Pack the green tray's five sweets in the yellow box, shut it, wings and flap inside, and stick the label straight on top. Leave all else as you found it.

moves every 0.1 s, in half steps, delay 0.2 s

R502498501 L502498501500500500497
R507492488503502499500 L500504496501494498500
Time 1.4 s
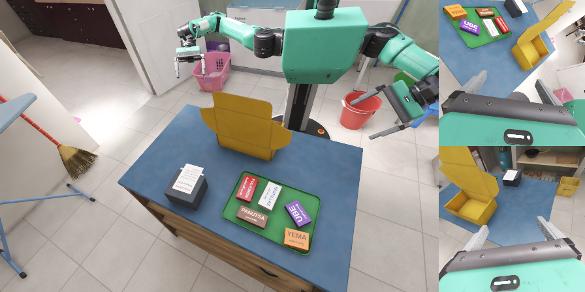C550 R451623459501558418400497496110e482614589 L595622364425566510477459588110e708635392

R512486466505504498500 L498514487501484494495
R518480444507508499500 L497522477503476490500
R523472426510512499500 L494528474505470487496
R526468416513512498500e427458418 L493530471504468484500
R526468416514512496500 L493530471503468486496
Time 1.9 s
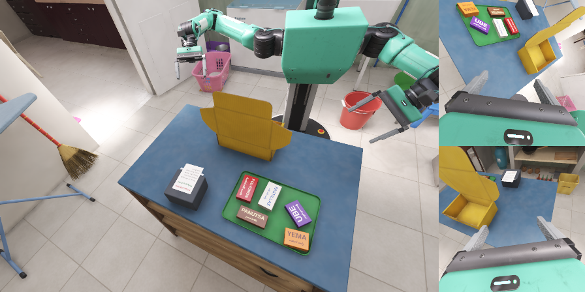C550 R454620450498562421400498501110e477607584 L594626360428570502462459583100e708634392

R529466420514514496500 L494528474505468487500
R538462425513514498500 L495528476505468487496
R540462437513512498500e424544358 L497526477503472486500
R542466455511512497500e434572353 L497520480503476490500
R541470468509512496500e447590337 L496518482502480492500
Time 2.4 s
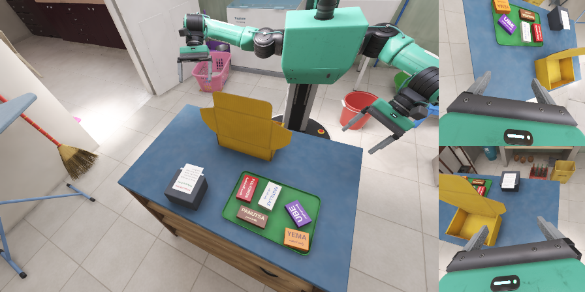C550 R461612429491571431401499512110e455601555 L592634353440579486436463567092e704631389

R543470481511510497500e463586333 L498520483503478490496
R550468493510510499500 L497524477505472487500
R545474502507508499500 L498528476503470486496
R525486505 L498528476503468486500
R507494504502500501500 L497528477503468486496
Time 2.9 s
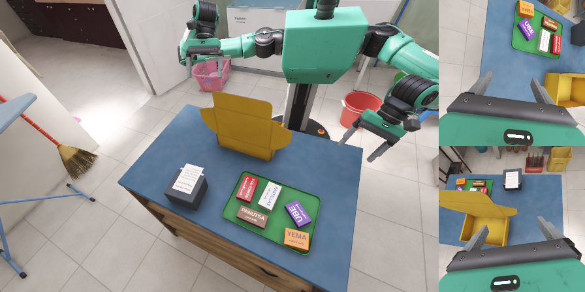C550 R472603420487579440402501522110e443621513 L590641347453585477418469549088e698628387

L495528476503468486500
L496528475506468485496
L498528476506468485500
R503498502 L497528477503470486497
L497528477503470486500
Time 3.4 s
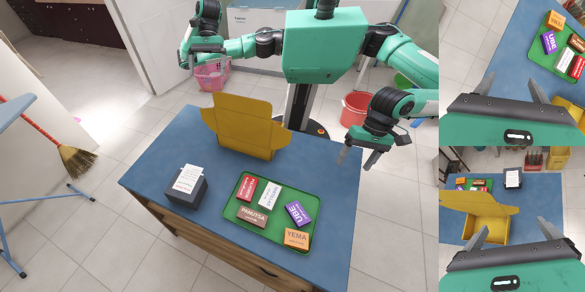C550 R475602421486580442403500524110e443622507 L589649339475592470404480520076e688626383

L497528477505468487497
L497528480505468487500
L499528486503472486500
L500524491502476488500
L502516497501484494500
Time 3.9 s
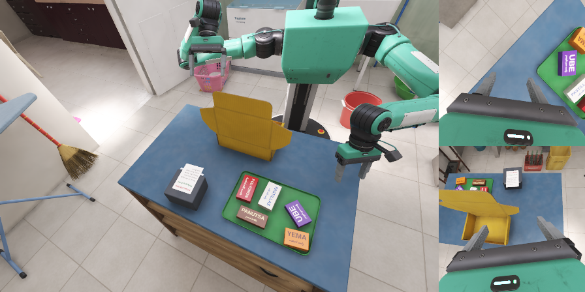C550 R475602421486580442403500523110e443622507 L587659332499595470401495487070e675625381

L503506499501494498500
hold
L503498502
hold
hold
hold
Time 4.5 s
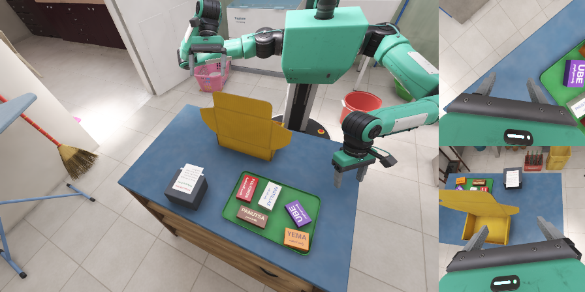C550 R475602421486580442403500523110e443622507 L587662331507596472403500477070e669625381

R504496505 L503498502
hold
L503496502
hold
hold
hold
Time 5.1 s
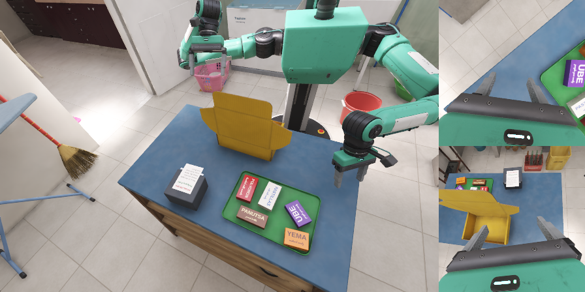C550 R475602421486580442403500523110e443622507 L588662331507596472403500477070e670625381

B502503493
B505509482
B508515469
L504500500 B511521458
B514526448
B517529440
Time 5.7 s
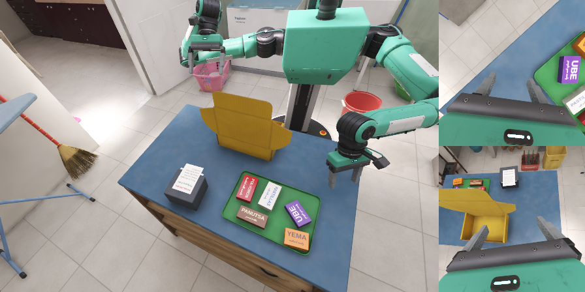C550 R473602425483580442404500529110e446622513 L581662330505596471402500483070e666625375

B519532433
B521534428
B522535426
B521535427
B520534429
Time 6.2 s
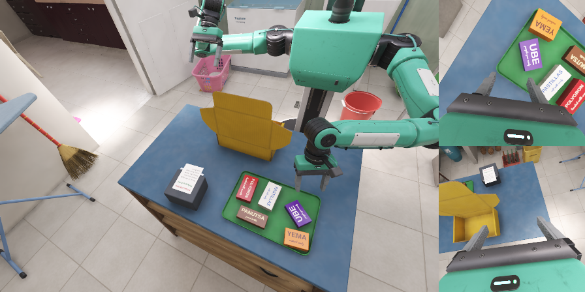C550 R470602443471580447412500548110e464622537 L555662327499596471400500504070e644625351

B519532433
B517529439
R503498499 B514525448
B511520458
B508514470
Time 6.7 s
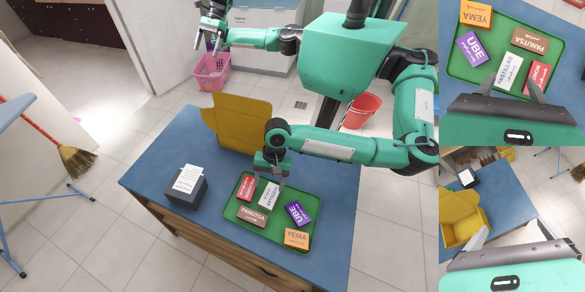C550 R471602468457580458430500571110e490622559 L519662333491596473405500533070e614625331

B505508482
hold
hold
hold
hold
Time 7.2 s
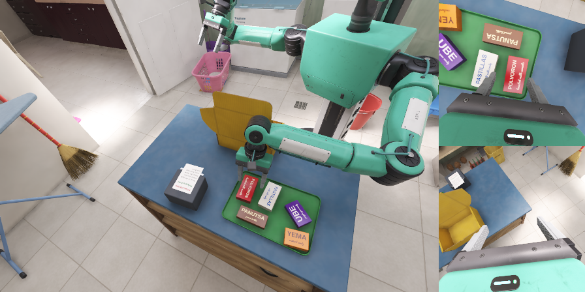C550 R473602477453580463438500578110e501622565 L507662337488596474409500542070e602625326

hold
L493524501
L486550501500502500496
L489558499
L495548497
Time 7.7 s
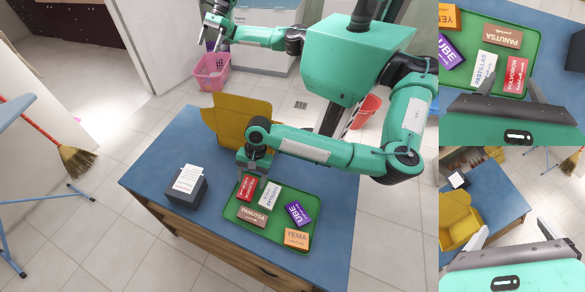C550 R473602477453580462438500578110e500622565 L507662337488596474409500542070e602626327

L499528497499500502496
L501510498
L503500499500500500496
L502498501
L502498501500500500496
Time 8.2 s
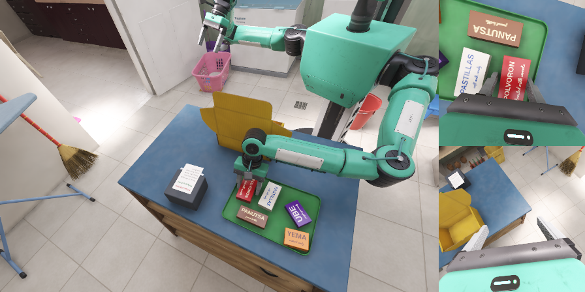C550 R473602477453580462438500578110e500622564 L504675337488596473409500542062e601631328

hold
L504492500500500500496
L508466502
L515434506
L530412508
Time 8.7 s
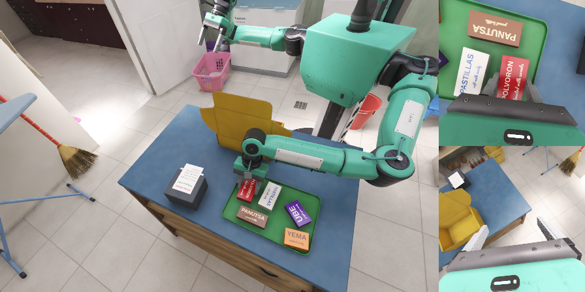C550 R473602477453580462438500578110e500622565 L504675337488596473409500542055e601631328

L545406505
L560410499e542450471
Re500502500 L573420497e553438470
L581426495500502500500e565432466
L584428494e570424470
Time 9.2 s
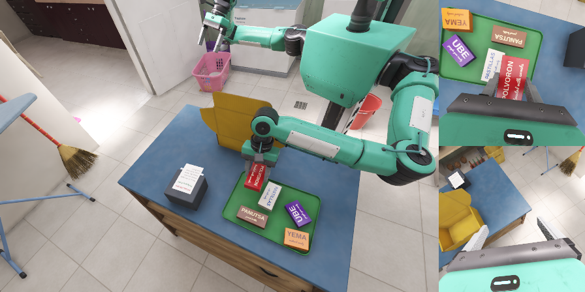C550 R473602477453580462438500578110e500622564 L514653338488596473409500543054e607620323

L586430493e571428476
L586434498e575432480
L586438510e569436488
L587444526e566440493
L583456549501502498500e554448498
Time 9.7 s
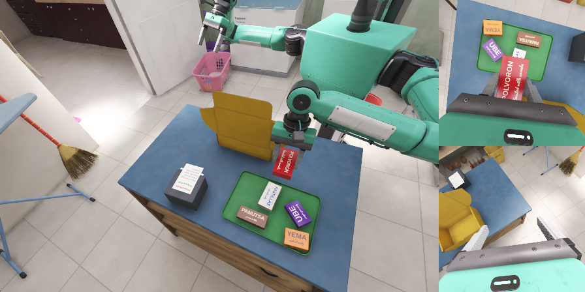C550 R473602477453580462437500578110e501621565 L533635337487595473410500543054e627600315

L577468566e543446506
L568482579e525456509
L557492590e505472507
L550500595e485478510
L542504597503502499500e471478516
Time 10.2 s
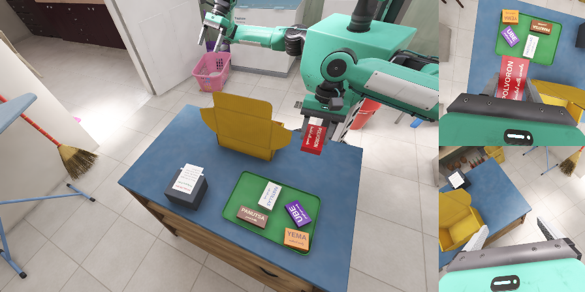C550 R473602477453580462438500578110e501621565 L555623349487595473410500544054e640586315

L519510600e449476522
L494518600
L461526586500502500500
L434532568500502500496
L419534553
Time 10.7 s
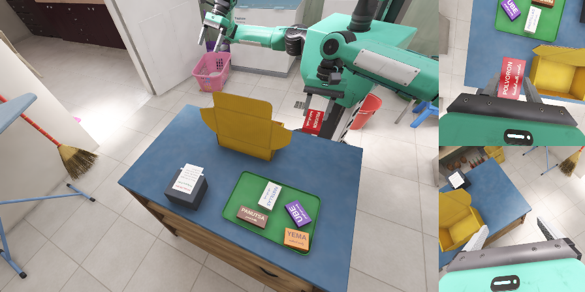C550 R473602477453580462438500578110e501621565 L564625378487596474411500545051e629579320

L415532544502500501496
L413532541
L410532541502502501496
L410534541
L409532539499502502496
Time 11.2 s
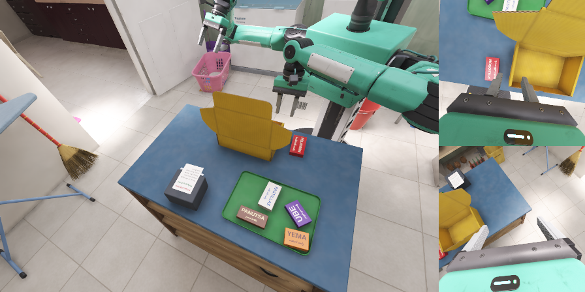C550 R473602477453580463438500578110e501621565 L542634393487596474411500545043e604581333

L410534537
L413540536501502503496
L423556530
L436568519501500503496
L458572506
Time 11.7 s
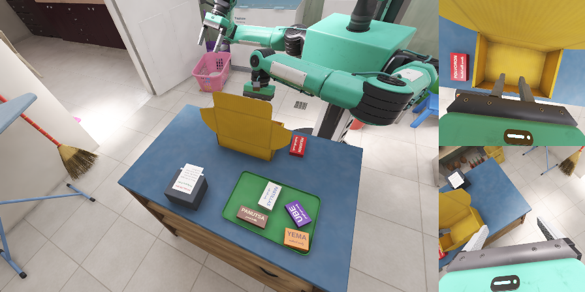C550 R473602477453580463438500578110e501621565 L516645405487596474412501547031e585588348

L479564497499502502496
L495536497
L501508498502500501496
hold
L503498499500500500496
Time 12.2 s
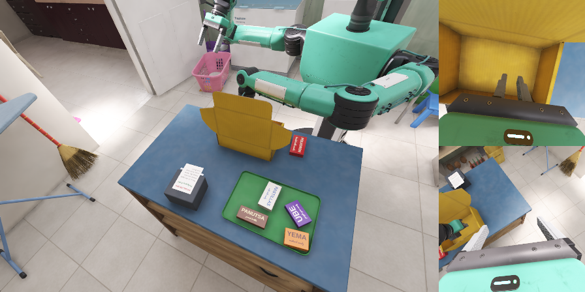C550 R473602477453580463438500578110e501621565 L506662408486596474412500547023e577597354

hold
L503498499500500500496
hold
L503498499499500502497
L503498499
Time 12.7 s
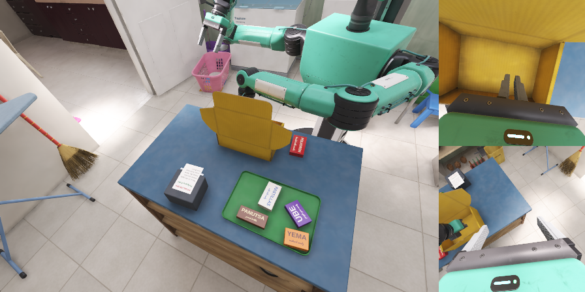C550 R473602477453580462438500578110e501621565 L506662408487596474412500547011e577597354

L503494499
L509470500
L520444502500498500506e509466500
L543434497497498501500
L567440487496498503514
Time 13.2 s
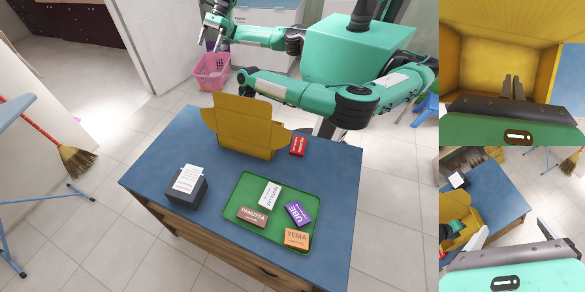C550 R473602477453580462438500578110e501621565 L506661407486596474412500547005e578596354

L584462476496496503500
L593482470495496502513
L595494466495496502500
L597498467495496502514
L597498467495496502500
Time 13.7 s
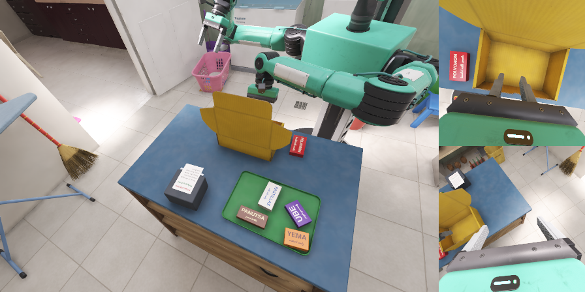C550 R473602477453580462437500578110e501621565 L525647403485594470411500545039e588586345

L598498465495496502514
L596506464495494502500
L591518464496494500508e553498463
L577540465496496500500
L557562468495496502500
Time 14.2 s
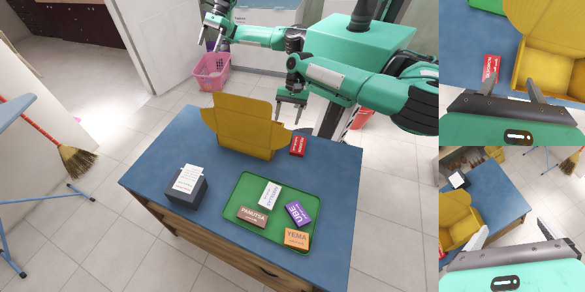C550 R473602477453580462437500578110e501621565 L550647394483592465409499541067e604583332

L532566476
L511554485
L504530493
hold
L503500499
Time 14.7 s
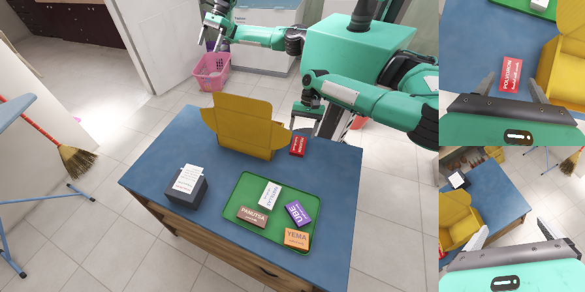C550 R473602477453580462438500578110e501621565 L563661386484591461408500539075e610590325

hold
hold
hold
L501524498500500500497
L498550495500502500496
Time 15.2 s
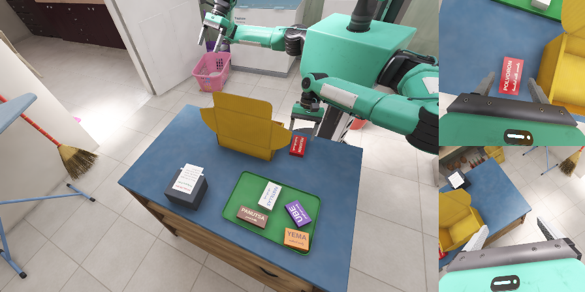C550 R473602477453580462438500578110e501621565 L563663386484591461408500539075e610591325

L498556492499502502496e490532497
L499548490499500502496e495522497
L500528496500500500496e497516498
L501508498500500500496
L502500501500500500496
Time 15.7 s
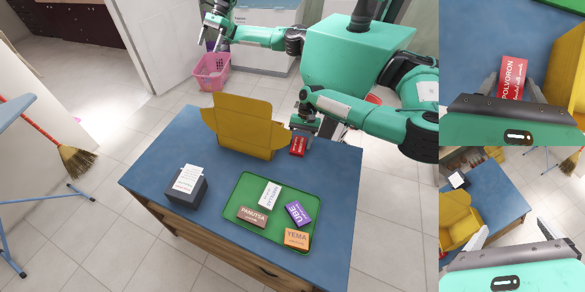C550 R473602477453580463438500578110e501621565 L562675384483591461408500540064e608597325

L502498501500500500496
L503498499500500500496
L503498499502500501496
L503498499502500501496
hold
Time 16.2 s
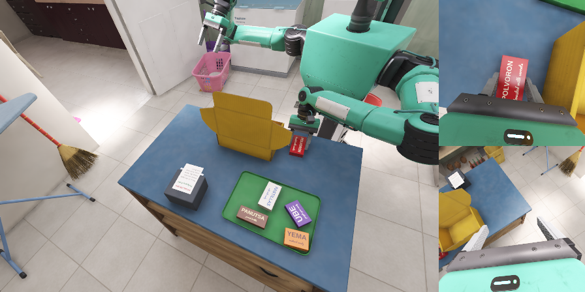C550 R473602477453580462438500578110e501621565 L562675384484591461408500540055e608598324

L503494502500500500496
L504474505
L507448508
L507424516
L503408520499502502500
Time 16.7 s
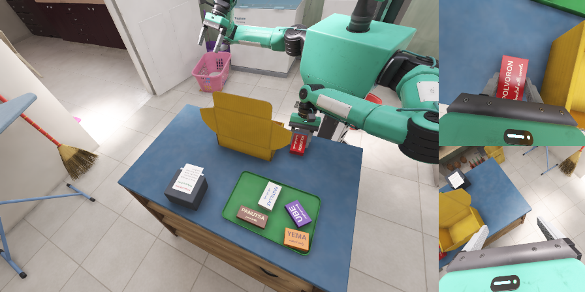C550 R473602477453580462438500578110e501622565 L562671385484591462408500540054e608597324

L483408522e496442523
L460418526500502500500e482448531
L435444530500504500500
L416470531500504500500
L406488528500504500500
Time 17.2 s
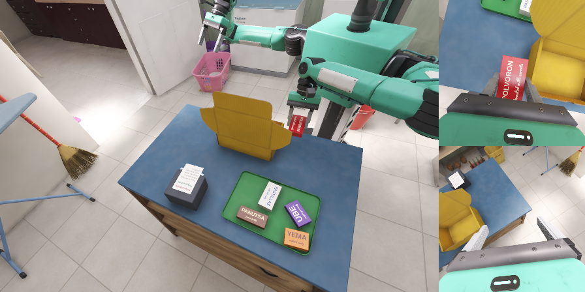C550 R473602477453580462438500578110e501621565 L556649391482591462409500541054e608583329

L405496527
L405500527501504503500
L405500527
L404502524499504502500
L404508524499506502500
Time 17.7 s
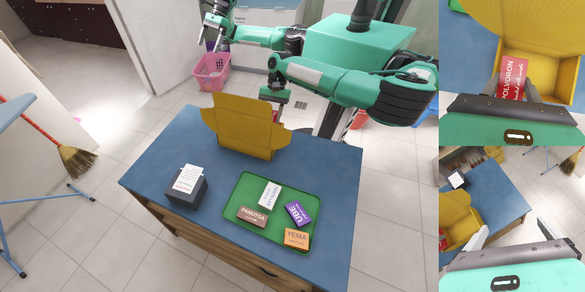C550 R473602477453580463438500578110e501621565 L529647399482591463410500544054e592583342

L413528520
L426548513501504503500
L451558502
L477558496
L494536494
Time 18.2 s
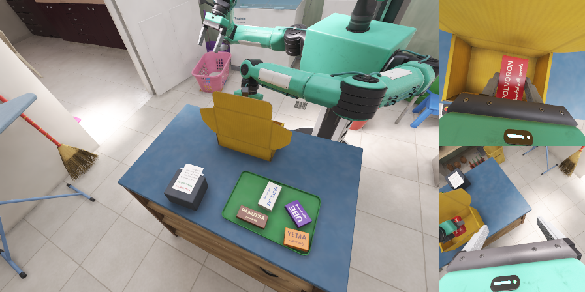C550 R473602477453580463438500578110e500621565 L506654405481591463412500547054e579590355

hold
hold
hold
L500514496
L497530489
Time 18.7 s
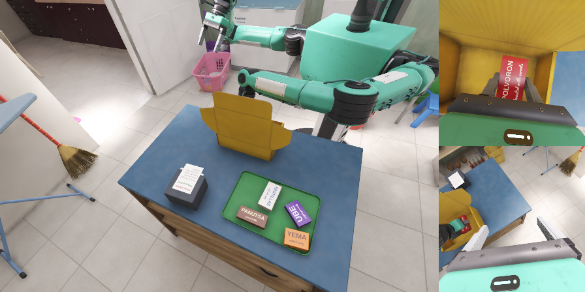C550 R473602477453580462438500578110e501621565 L504661404480591463412500548054e577595356

L494544485
L496550486500498500500
L498542492e493520505
L501528498500500500510
L503512499
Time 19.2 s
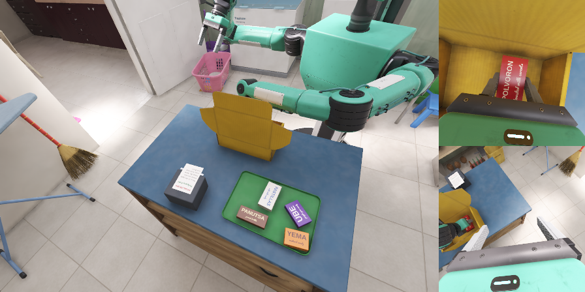C550 R473602477453580462438500578110e501621565 L502672401481591463412500547054e576600355

hold
hold
hold
hold
L504472505
L507442508
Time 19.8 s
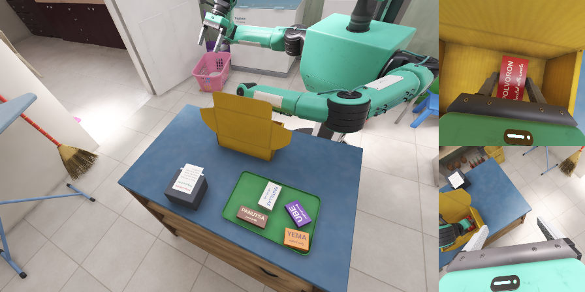C550 R473602477453580462438500578110e500621565 L502675401480591463412500547064e575601356

L511416509
L519404506
L531400499
L543404490501502498500
L557416477503502499500
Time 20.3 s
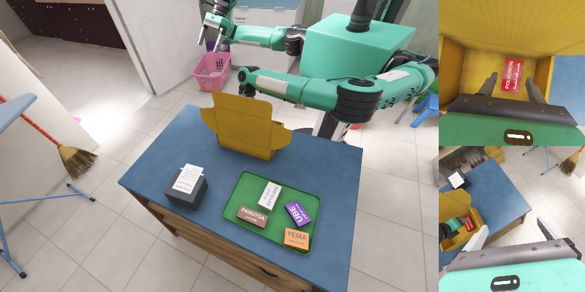C550 R473602477453580462438500578110e500621565 L505655403480591463412500547064e578592355

L567426467503500499503
L575434460501500498500
L578440459501502498500
L579442457
L580444456504500497500
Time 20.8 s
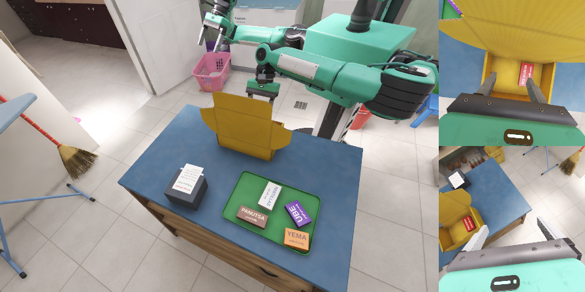C550 R473602477453580462437500578110e500621565 L522634395480592465412500548067e591580344

L580444456
L580444456502500497503e578470464
L577444454e591452473
L571444448501502498500e595462473
L554450432504502497500e584492469
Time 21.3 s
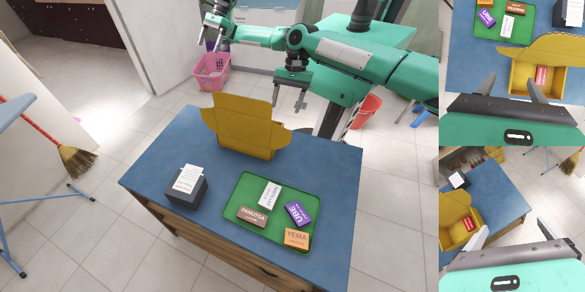C550 R473602477453580462437500578110e501621565 L543618382482593468413500549070e612573331

L531458416
L498478409504500497500
L470500410
L458526416501502498500
L454546426
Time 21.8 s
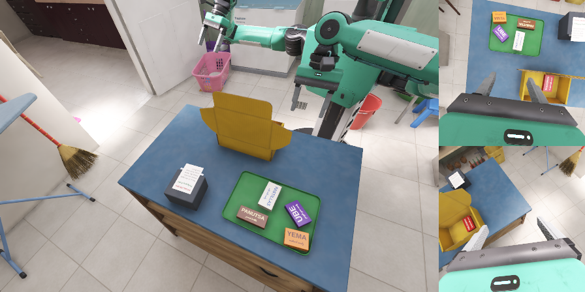C550 R473602477453580462438500578110e501621565 L550608361483594471414500550070e633571323

L456566439500502500500
L459580450503500499500
L461586460e478542490
L463588463500502500500e479538493
L466590467500502500500
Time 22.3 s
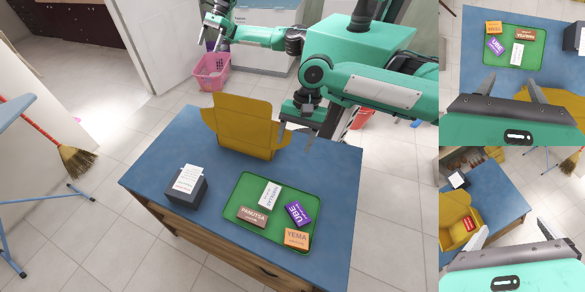C550 R473602477453580462438500578110e501621565 L539623344484595473414500551070e631582319

L466590467502502501500
L465590464503502499500
L467586465
L475576475502500501500
L484560484
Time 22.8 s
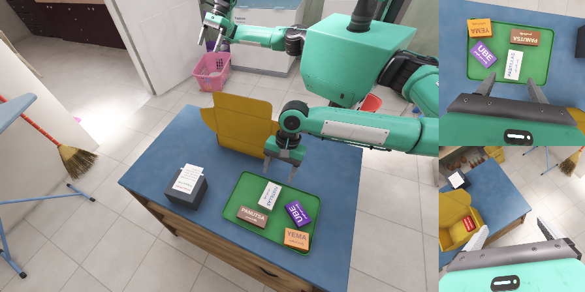C550 R473602477453580462438500578110e501621565 L527651333485596475415501552070e625595317

L494532490
L501508498
hold
hold
L500524496500502500496
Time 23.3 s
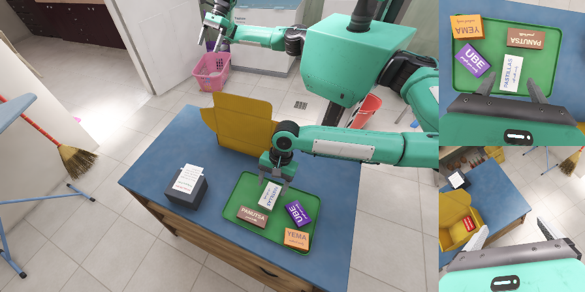C550 R473602477453580462438500578110e501621565 L524662330485596475415500552070e621602317

L499550493
L499558493500500500496e494526499
Re498502495 L498548495e492516502
L499528497500500500496e495512502
hold
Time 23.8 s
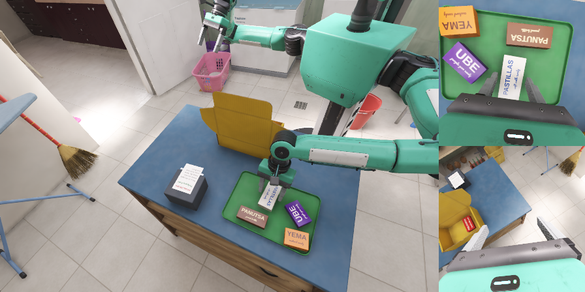C550 R473602477453580462438500578110e501621565 L523672329485596475415500553063e621606316

L502500501502500501496
hold
L503498499499500502496
hold
L503498499500500500496
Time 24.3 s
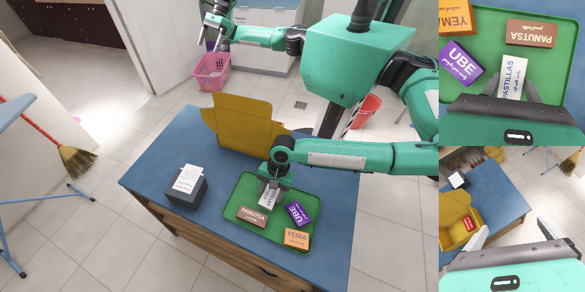C550 R473602477453580462438500578110e501622565 L523675329485596476415500553051e620607316

hold
L503498499500500500496
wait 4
L504472505
L507442508
L512416511
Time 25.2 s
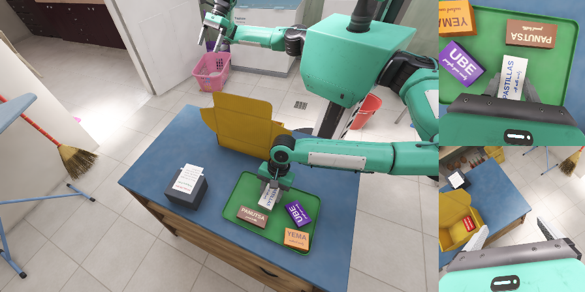C550 R473602477453580462438500578110e501622565 L523674329485596475415500553049e620607316

L516402512
L527400517
L538404522500498500500
L552412527e532454500
L563420531e540458497
